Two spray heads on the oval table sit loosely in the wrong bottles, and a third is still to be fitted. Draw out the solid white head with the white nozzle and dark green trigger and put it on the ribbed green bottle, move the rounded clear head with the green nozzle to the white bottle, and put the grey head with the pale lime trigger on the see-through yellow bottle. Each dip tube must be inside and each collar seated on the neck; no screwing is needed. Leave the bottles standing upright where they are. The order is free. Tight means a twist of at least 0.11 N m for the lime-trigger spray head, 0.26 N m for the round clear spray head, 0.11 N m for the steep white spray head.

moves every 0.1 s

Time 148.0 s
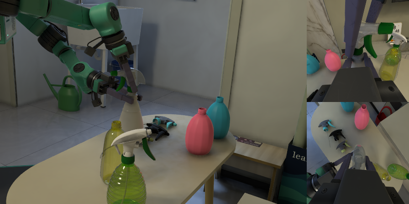C518 R485574509536593511531500405042e410506452 L489581506582517445444500417033e399551595

R499499501500500500460
R499499500500500500460
hold
L499499501500500500540
L499499501500500500540
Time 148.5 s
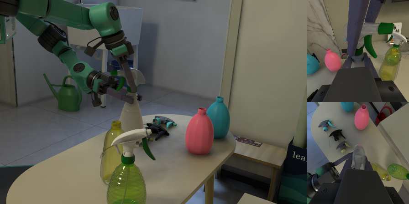C518 R485574509536593512531500405031e410506451 L489581506582518445444500417033e399551595

R499499501 L499499501500500500540
L498498500500500500531
hold
L499499501
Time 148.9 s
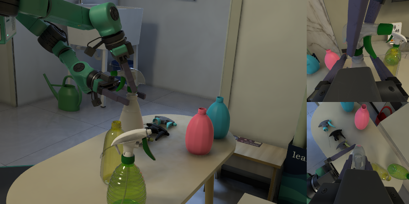C518 R485574509536593512531500405031e410506451 L489581506582518445444500417079e399551596

hold
hold
L494497504
L485495510
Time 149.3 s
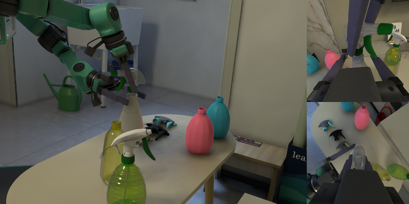C518 R485574509536593512531500405031e410506451 L488581507582518445444500417079e399551597

L473493518
L463490525e488506541
R504498500 L464487533500498499500e487502544
R512499497 L475483542500494499500e486499542
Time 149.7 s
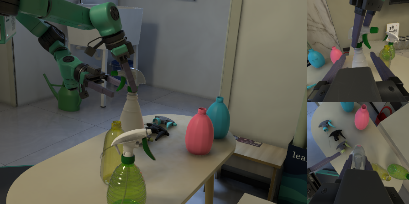C518 R486574509536593512531500405031e411505452 L475577518582518446445500416079e394554614

R524499494500501500500 L486481549500491499500e486495539
R537499491500502500500 L494478552499490499500e486492536
R544499490500503500500 L499477554499489499500e485490533
R546498490499503499500 L500477554500489499500e485489530
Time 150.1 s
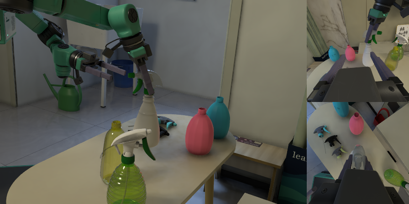C518 R498574506535593511529501404031e418504459 L471570537588518457456500410079e388551630

R547500490499502498500 L499477554500489499500e484488529
R546505489500502499500 L499477555500488499500e483487527
R543512489500503499500 L499477555500488499500e482485525
R537519491499503499500 L499477554500488499500e481484524
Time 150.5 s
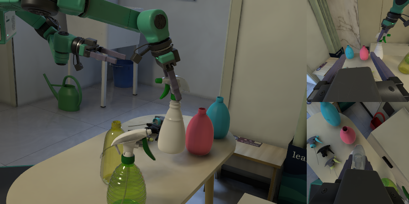C518 R521577501535593510525501403031e429506474 L471560564595518474473500404079e380545643

R528521494 L499478552499489499500e481484521
R518519496499502498500 L499479549499490499500e482484518
R508516497 L498483540500491500500e486486514
R502513498 L498488527500494500500
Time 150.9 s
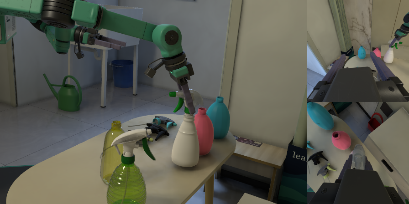C518 R530586499537593508523500403031e435515490 L471552584598518488488500401079e372538652

R499508499500500500500 L499493514500496499500
R498503500 L500497506
hold
hold
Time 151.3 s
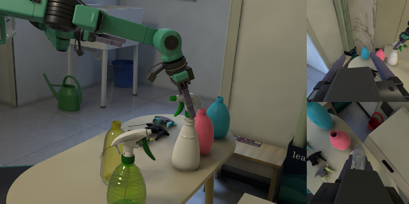C518 R531588498537593508523500403031e435518493 L471550588598517491491500400079e370537653

L499499500
hold
hold
L500500500
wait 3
R498499500500500500529
R498496500
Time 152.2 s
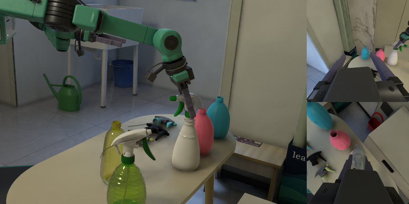C518 R531588498537593508523500403031e435518493 L471550588598517491491500400079e371537653

R495488499
R490478498
R484466496
R480458495e488469466
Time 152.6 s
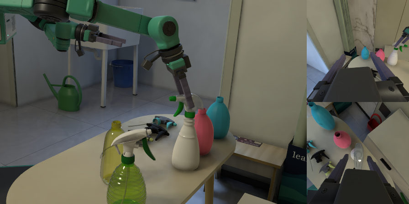C518 R527577497537592508523499403060e432510481 L471550588598517491491500400079e370537653

R478455498500499501500e487472473 L499499500
R476457503500497502494
R471471516498492504500
R465487530496486507493
